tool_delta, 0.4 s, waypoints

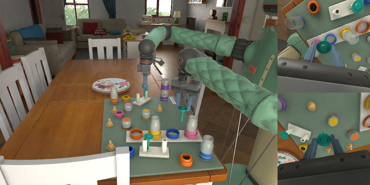R 41 416 1057, -1 100 1, -2 1 -100, 39. L 198 405 772, 0 100 0, -83 0 55, 39. Base. Camera 1393, 0 40 91, 100 -1 0

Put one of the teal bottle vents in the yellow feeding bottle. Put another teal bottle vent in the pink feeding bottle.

R530646486499501484498 L416476500500500466498 B500500500
